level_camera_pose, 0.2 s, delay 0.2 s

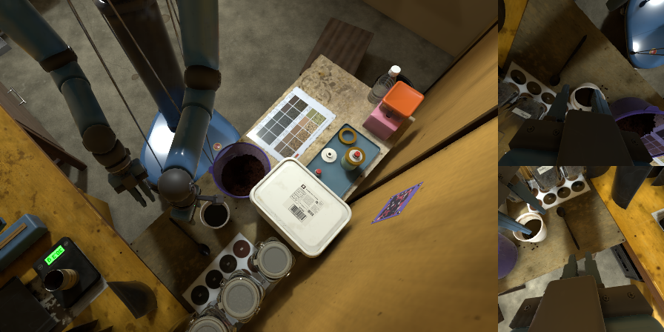R -309 833 186, 35 77 -54, -84 0 -55, 18. L -168 832 144, -1 99 -11, 22 11 97, 44. Base. Camera 952, 0 94 33, 100 0 0
R423708296535577446416500445018 L458708286499599489522511597044 B500500500

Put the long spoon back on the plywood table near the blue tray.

L450716274499600499560501580044
